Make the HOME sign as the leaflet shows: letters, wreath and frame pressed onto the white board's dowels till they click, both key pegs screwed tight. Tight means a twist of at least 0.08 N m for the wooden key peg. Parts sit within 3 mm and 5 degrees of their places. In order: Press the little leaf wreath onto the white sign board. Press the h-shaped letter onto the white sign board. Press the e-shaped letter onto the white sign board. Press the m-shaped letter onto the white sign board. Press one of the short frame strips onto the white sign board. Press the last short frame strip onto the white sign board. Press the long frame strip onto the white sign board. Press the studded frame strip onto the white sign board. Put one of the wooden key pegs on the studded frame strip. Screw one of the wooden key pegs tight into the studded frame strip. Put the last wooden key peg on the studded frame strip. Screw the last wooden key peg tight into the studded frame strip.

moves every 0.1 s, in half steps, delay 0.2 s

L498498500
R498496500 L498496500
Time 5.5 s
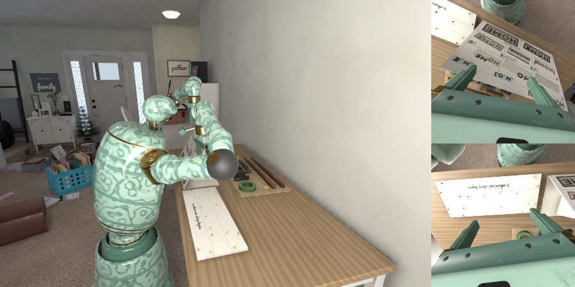C517 R488587460500600500461500592110e505562397 L473566542500600500461500592110e436535601

R496488498e498490500 L498488498e494488497
R496476498e494480499 L496478498e489474495
R496466498e489468495 L494466497500500498500e483462492
R496460498500500498500e485460495 L494458499e481456490
R498452498e485454495 L498452500e480452486
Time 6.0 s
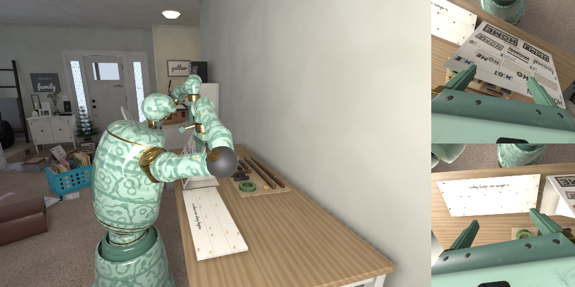C517 R488583460499600500460500592110e504558396 L472561542500600500461500592110e434530600

R498446500e484450498 L498446500e480448484
R498454500e485456495 L498454498e485454488
R498458500e485458495 L498456498e485454488
R500460500e485460495 L500460500e487456489
R498456498e485456495 L498458500e485454490
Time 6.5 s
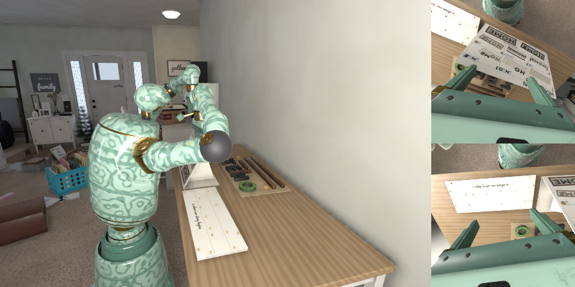C517 R487571460500600500460500592110e500546396 L472549541500600500461500592110e429517596

R498456498e483454494 L498456500e485454490
R498458500e485456495 L498456500e487456489
R500460500e485458495 L500460500502500500500e489458489
R500460500e487458495 L500460500e489458491
R500456500e485454495 L498458500e487454491
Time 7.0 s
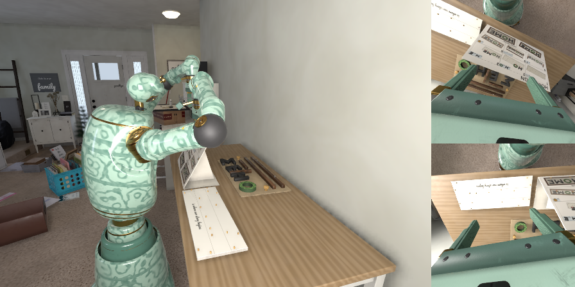C517 R487560460500600500460500592110e496535395 L472538542501600500461500592110e425506593

R498454500e485452495 L498454500e485452490
R498458500e485454495 L498456500e487456489
R500460500e488458497 L500460500e489460491
R500462500e490460497 L502464500e491460493
R500456500e488454497 L500458500e489456491
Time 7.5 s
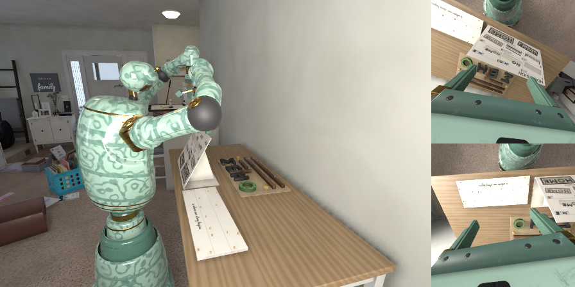C517 R487549460500600500460500592110e493523394 L472527542501600501461500592110e422494591

R500458500e488454497 L498458500e489456491
R500460500e490458497 L498460500e491458493
R500458500e490456497 L502458500e491456491
R500456500e488452497 L502456500e491454491
R500456500e488452497 L500456500e491454491
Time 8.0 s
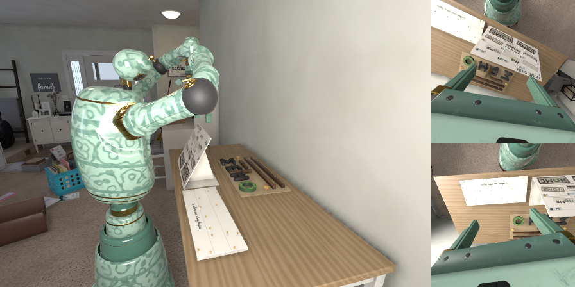C517 R488538460500600500460500592110e490511393 L472517542501600501461500592110e420483588

R500458500e490452499 L500458500e491456491
R500462500e492456499 L500462502e493458493
R500470500e492460497 L500470502498500500500e496462498
R500480502500500500500e494472499 L500480500e498474500
Re498486500 L500492500e500488498
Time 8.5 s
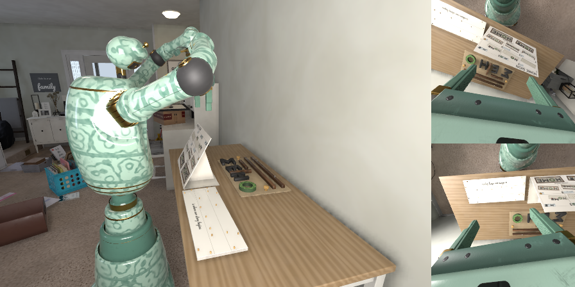C517 R488528460500600500460500592110e487499393 L472507542500600500461500592110e418472586

R500498500
hold
hold
hold
hold
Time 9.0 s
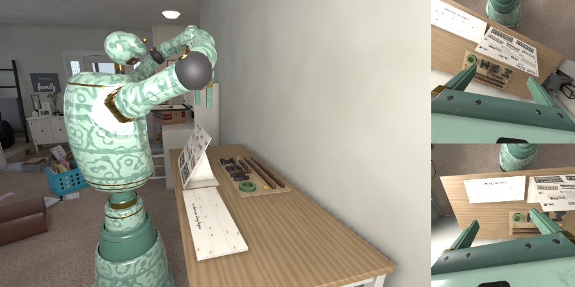C517 R488528460500600500461500592110e487498393 L473506542500600500461501592110e418470586

R500498500 L500498500 B500499494
B500497482
B501494467
B501491453
B501489442
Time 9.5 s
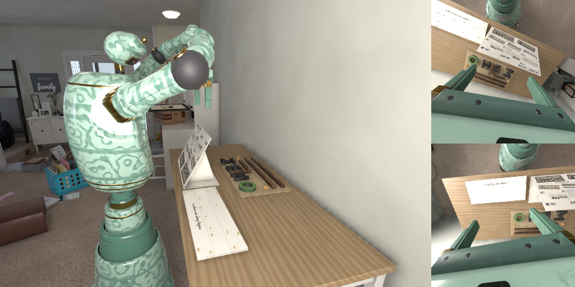C517 R487527455500600500465500594110e483498387 L476506537501600499465501594110e423470584

B501488433
B502487426
B501486424
B501486425
B501487429
